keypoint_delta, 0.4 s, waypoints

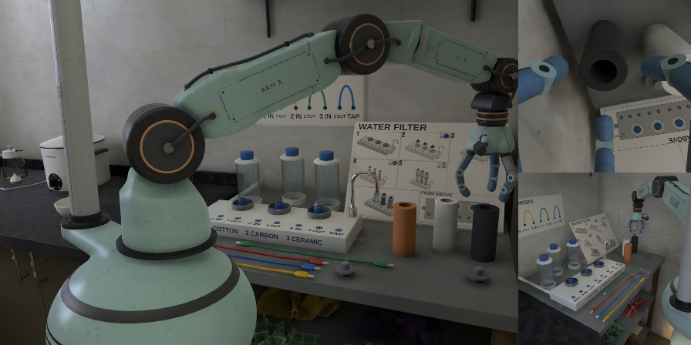R 489 328 927, 1 100 0, -35 0 94, 67, tips 0 -41 146, 36 21 147, -36 20 147. Base. Camera 495, -2 27 96, 100 6 0

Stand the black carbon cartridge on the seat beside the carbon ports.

R503523501502501496499501504t500499500i500500500m500500499 B500500500
